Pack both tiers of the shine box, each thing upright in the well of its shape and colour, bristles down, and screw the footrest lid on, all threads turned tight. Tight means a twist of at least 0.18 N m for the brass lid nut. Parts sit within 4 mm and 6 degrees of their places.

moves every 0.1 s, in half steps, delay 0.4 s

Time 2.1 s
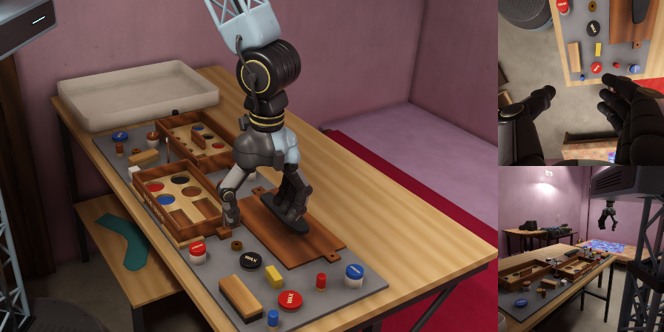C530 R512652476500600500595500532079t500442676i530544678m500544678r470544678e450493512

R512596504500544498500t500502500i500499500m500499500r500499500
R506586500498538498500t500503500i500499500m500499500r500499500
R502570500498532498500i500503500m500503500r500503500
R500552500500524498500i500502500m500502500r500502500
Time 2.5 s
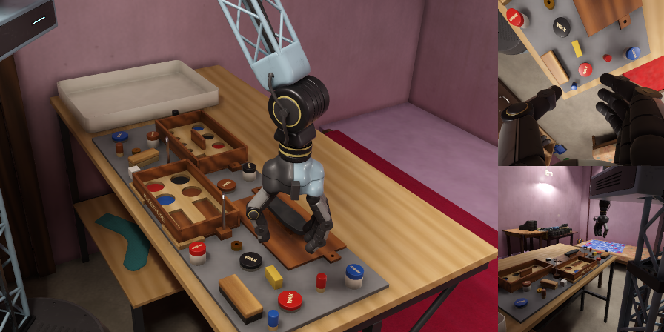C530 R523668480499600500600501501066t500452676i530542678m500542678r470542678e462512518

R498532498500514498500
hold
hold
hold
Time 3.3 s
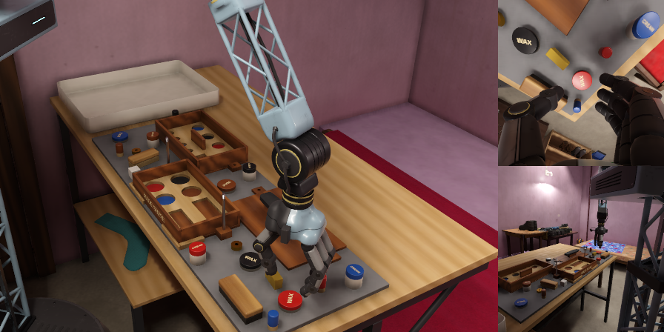C530 R526694481500600500592500460061t500456676i530541678m500541678r470541678e468533520

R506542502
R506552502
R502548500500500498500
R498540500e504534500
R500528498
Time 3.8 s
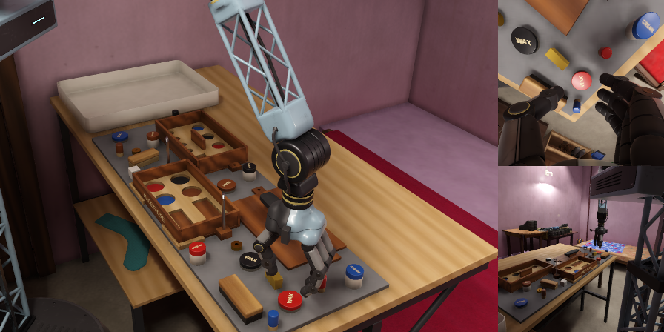C530 R526694481500600500592500460061t500456676i530541678m500541678r470541678e469534520

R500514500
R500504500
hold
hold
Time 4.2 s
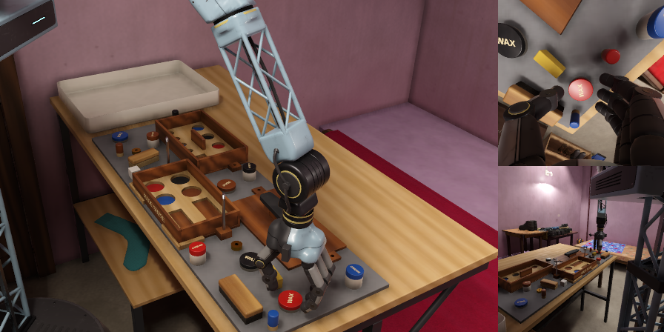C530 R527706481500600500592500461061t500456676i530541678m500541678r470541678e470544519

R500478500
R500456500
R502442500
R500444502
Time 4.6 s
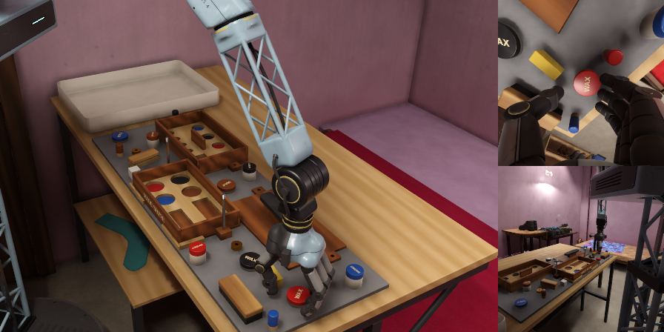C530 R527708481500600500592500460061t500456676i530541678m500541678r470541678e470545519

R506458504
R506478504
R506492504
R508496504
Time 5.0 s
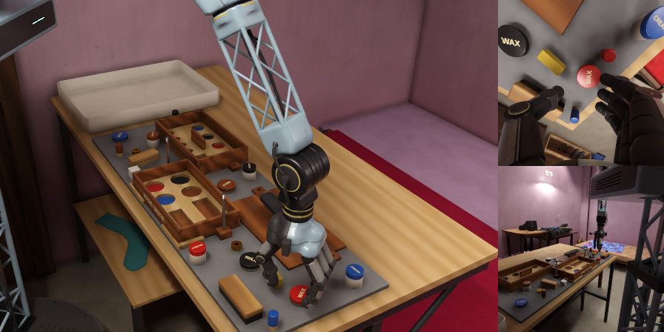C530 R527702481501600500592499460061t500456676i530541678m500541678r470541678e469538520

R512498508
R516500510
hold
hold
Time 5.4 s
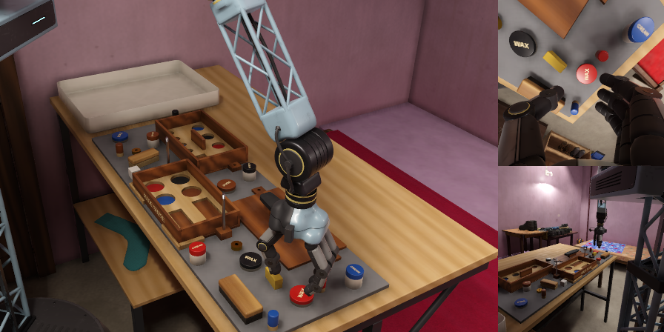C530 R528694482500600500592500461061t500456676i530541678m500541678r470541678e469534521

hold
hold
R502500500
hold
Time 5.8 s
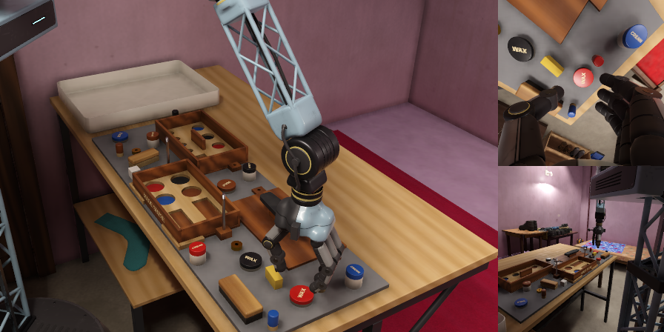C530 R531694484500600500592500460061t500456676i530541678m500541678r470541678e469535522

hold
hold
R502502502500516500500
R502506504500530500500
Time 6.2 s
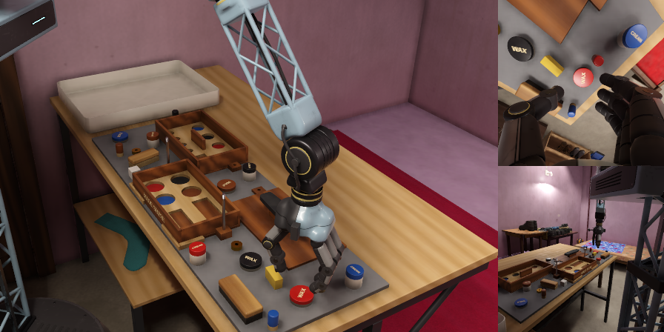C530 R531694483500600500592500460061t500456676i530541678m500541678r470541678e469535522

R504508504498536500500
R504508502498536500500
R504508502500536500500
R504508502500536500500
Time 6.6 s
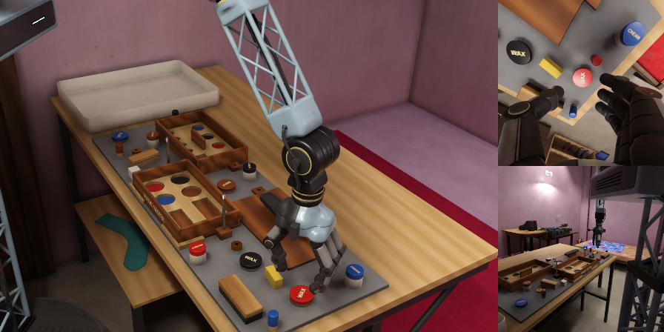C530 R531694484500600500588500453061t500456676i530541678m500541678r470541678e469535523

R504508504500534500500
R504508504500534500500
R504510504500536500500
R504514502500534500500e504522522
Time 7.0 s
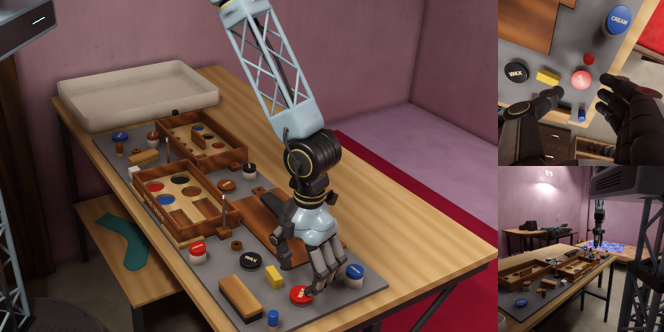C530 R532696484500600500572500431061t500456676i530541678m500541678r470541678e470538527

R502526502500526500500e504530516
R502538502500518500500
R500542500500510500500
R500536500
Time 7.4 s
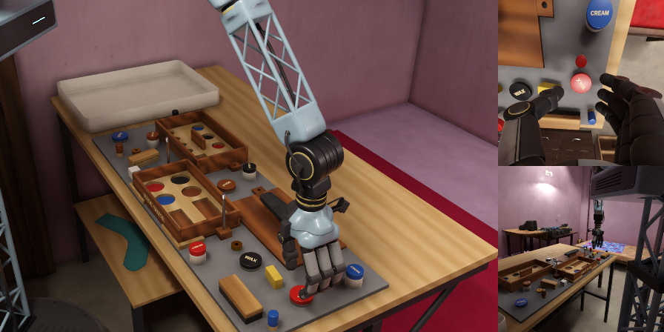C530 R533698485500600500554500416061t500456676i530541678m500541678r470541678e471542530

R500520500498500498500
hold
hold
hold
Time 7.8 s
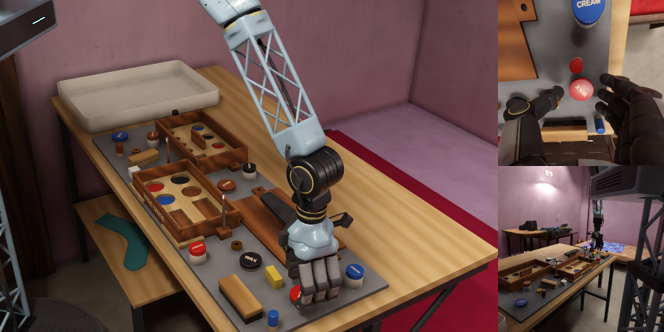C530 R533706485499600500540501408061t500456676i530541678m500541678r470541678e472550532

Rt500502500i500499500m500499500r500499500
Rt500505500i500495500m500495500r500495500
hold
Rt500505500i500495500
Rt500505500i500495500m500495500r500495500
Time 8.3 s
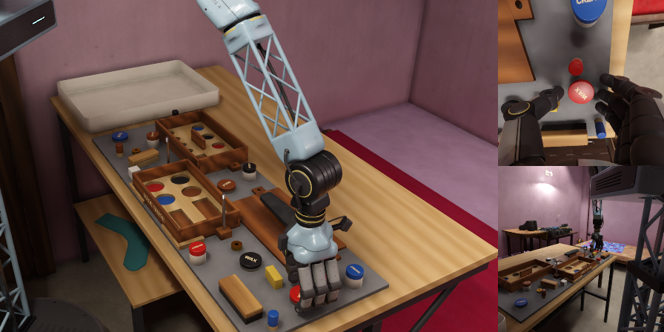C530 R533708485500600499540499408061t500456676i530541678m500541678r470541678e472552532

Rt500505500i500495500m500495500
Rt500501500i500500501m500500501r500500501
Rt500506499i500497500m500498500r500498500
Rt500512497i500494499m500494499r500494499
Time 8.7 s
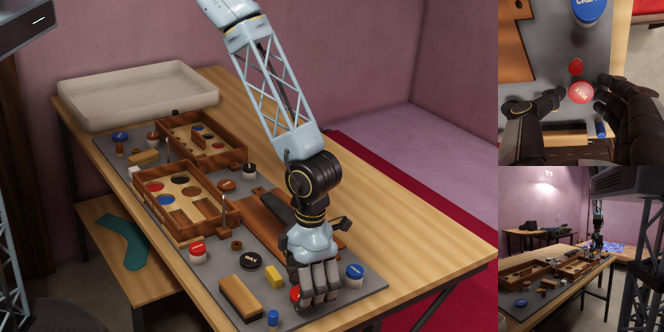C530 R533708485500600499540499408052t500461676i530536678m500537678r470536678e472552532

Rt500516496i500491498m500491498r500491498
R500496500t500509498i500496499m500494499r500495499
R500476500500498500500t500502500m500496499r500499500
R498450500500496502500t500499501i500500501m500497500r500500501
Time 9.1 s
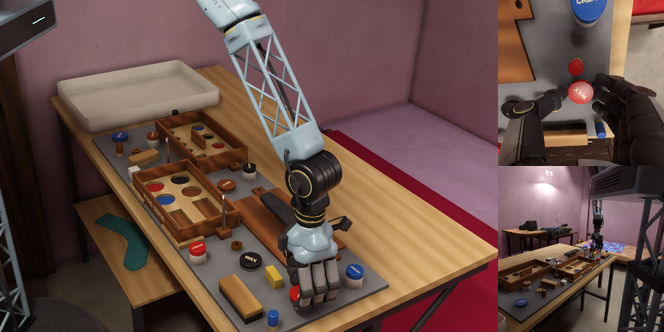C530 R533708485500600499540499408045t500465676i530533678m500534678r470534678e472552532

R496420506500490502500t500492502i500503501m500502501r500503501
R490402512500486504500t500492502i500504501m500503501r500504501
R482398522500482504500
R471404535500482504500
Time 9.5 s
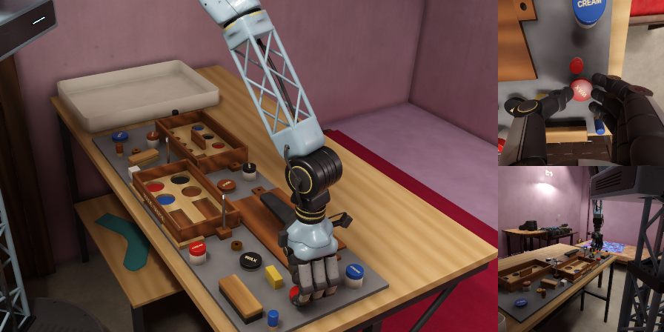C530 R533704485500600499541499409031t500474674i530527677m500528677r470528677e472550532

R457418549500482506500e479412548
R445434561500482506500
R437458573500482506500
R431478579500484506500
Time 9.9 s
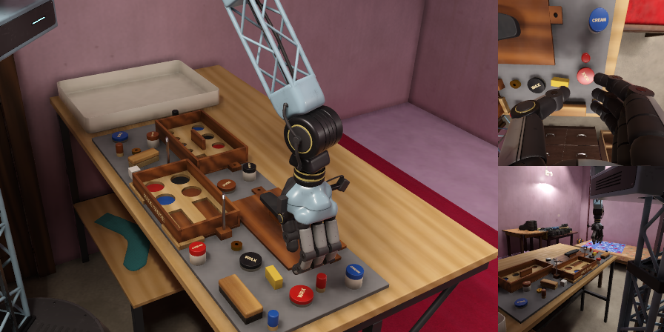C530 R530684489499600499551500414041t500467676i530531678m500531678r470531678e470531535

R427492579500484508500
R427498581500482506500
R427502581500482506500
R427500579500482506500
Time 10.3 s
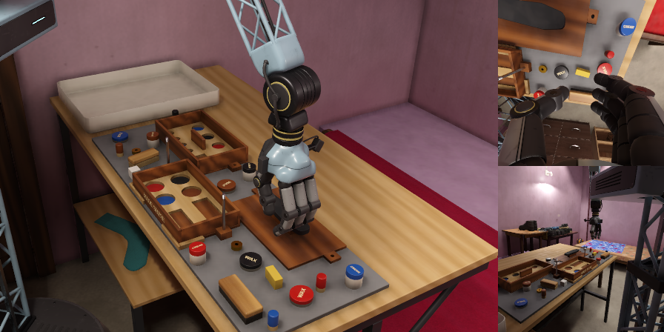C530 R520672500497600499561501421042t500466676i530531678m500531678r470531678e465512545

R427500581500482506500
R429500581500482506500
R427500581502484506500
R427500579502484506500e479478548
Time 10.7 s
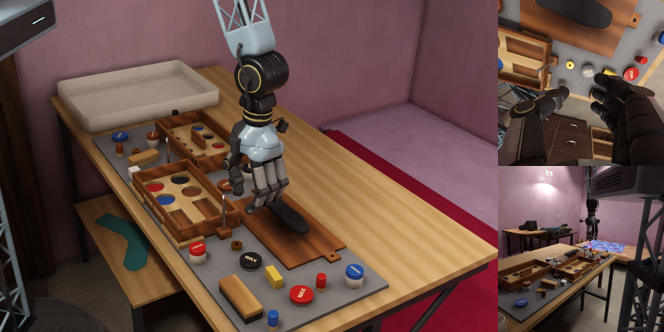C530 R502671520493600497572503431042t500466676i530531678m500531678r470531678e460503554

R427500579502482506500
R429500581500482506500
R429500579500484506500
R429500579502484504500
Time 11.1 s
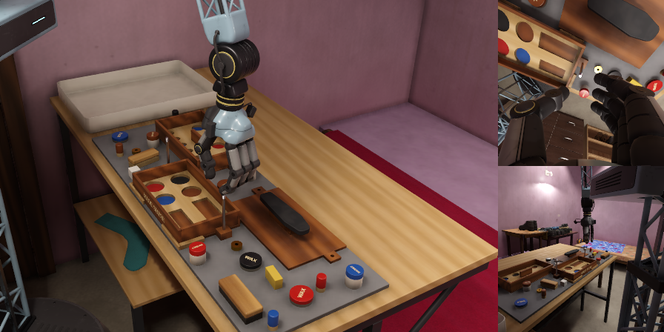C530 R486671538490599497580506441042t500466676i530531678m500531678r470531678e455496564

R427500579502482504500
R427500579502482506500
R429506579502484506500
R429514579502484506500
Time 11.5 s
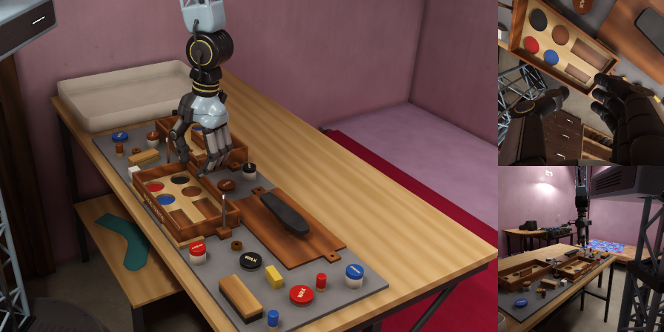C530 R470671556487599496587509452042t500466676i530531678m500531678r470531678e450492575

R433530573502482506500
R439548567502482506500
R453570553504484504500
R467584539504484504500
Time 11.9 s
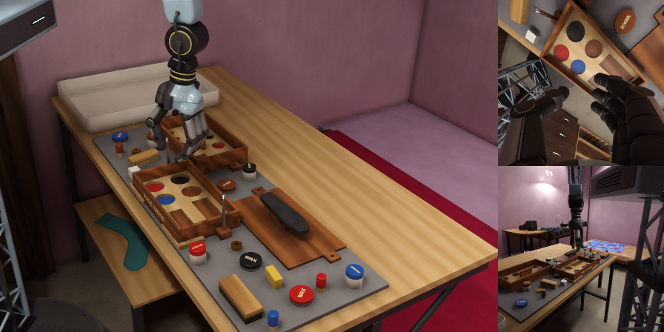C530 R454672573485599495592512464042t500466676i530531678m500531678r470531678e445490585

R480582520504486504500
R490572510502488504500
R496554504
R500536500502498500500
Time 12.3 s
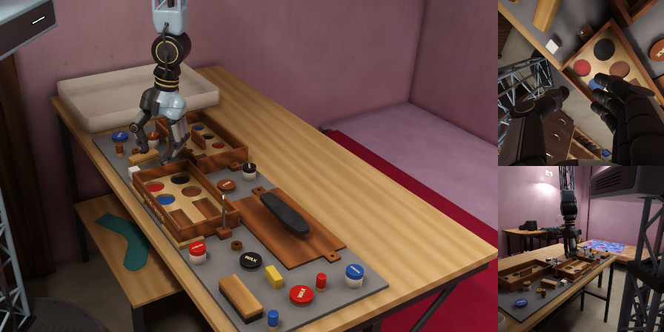C530 R442684587482598494596516477042t500466676i530531678m500531678r470531678e446499595

R500516498
R500504498
hold
hold
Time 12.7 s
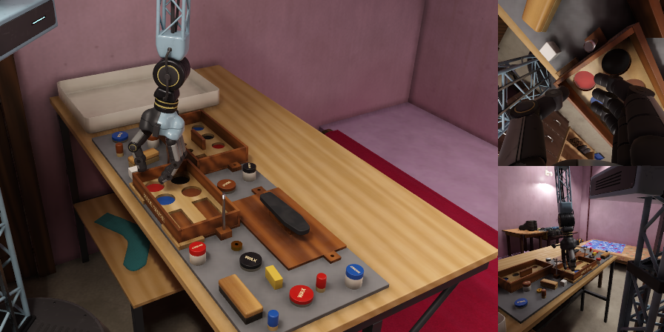C530 R440699589480598493597519484042t500466676i530531678m500531678r470531678e452515598

hold
hold
R500500500
hold
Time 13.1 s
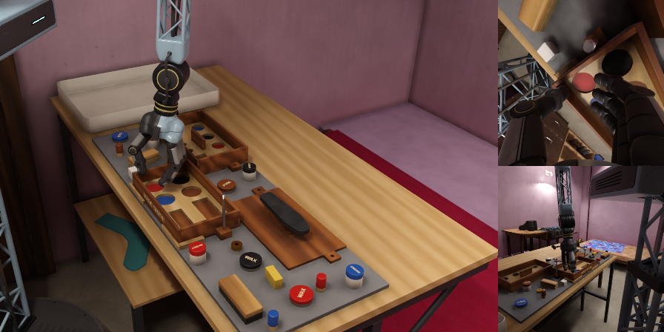C530 R440700589480598494597519484042t500466676i530531678m500531678r470531678e454517597

hold
R500474498498510498500t500497500i500504500m500504500r500503500
R504444496496524496500t500493500i500507500m500507500r500507500
R510420488494534494500t500491500i500509500m500509500r500509500
R518410476494540494500m500507500
R531416461494544494500
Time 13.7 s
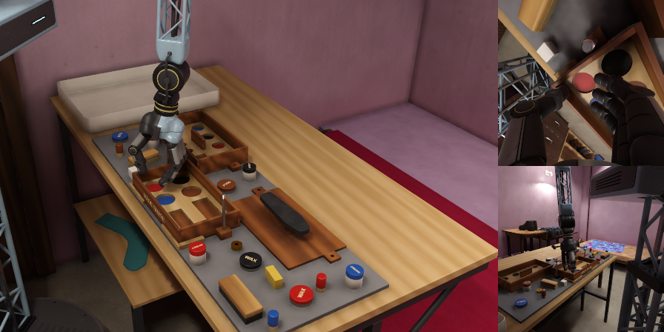C530 R440700589480598494597519484042t500466676i530531678m500531678r470531678e454517597

R543428447494546494500e468436485
R555448435494546494500e482458482
R563468427494544494500e500480474
R567484421494544496500e513498468
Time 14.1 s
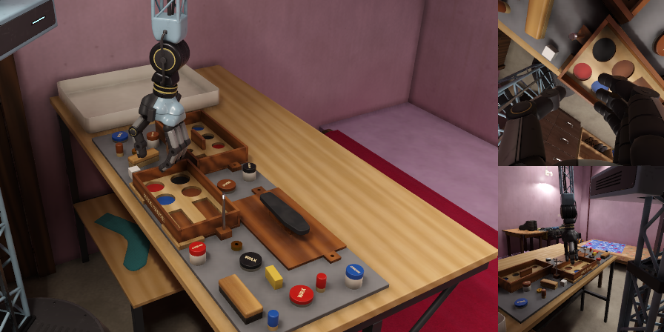C530 R442684586483598495591514461057t500459676i530539678m500539678r470539678e447501595

R567494419494544496500e519508468
R569500419494546494500e523514468
R567500419496546492500e523516468
R567500419496544492500e523518470
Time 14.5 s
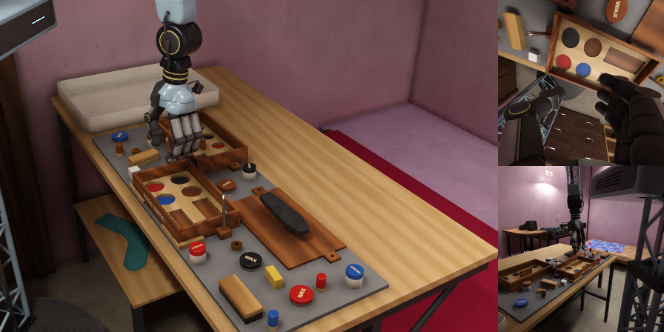C530 R452673575486599496575508435060t500457676i530540678m500541678r470541678e444490589

R567500421496544494500e524520472
R569500421496544494500
R569500421496544494500
R567502419498546494500
